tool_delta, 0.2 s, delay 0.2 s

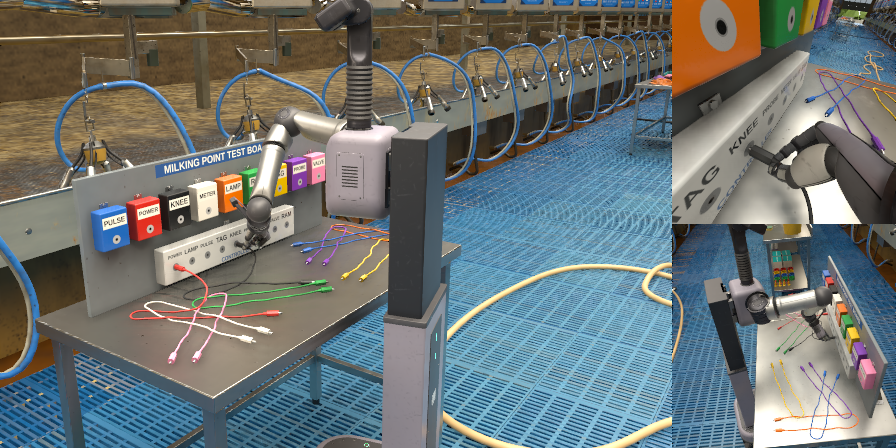R -270 660 1898, -59 78 21, 57 21 80, 0, tips 12 32 104, 13 48 105, 6 37 57, -8 34 50. Base. Camera 1530, 0 30 95, 100 0 0

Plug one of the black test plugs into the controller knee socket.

R500500497500500500510t500491500i499508500m500499504r500499505
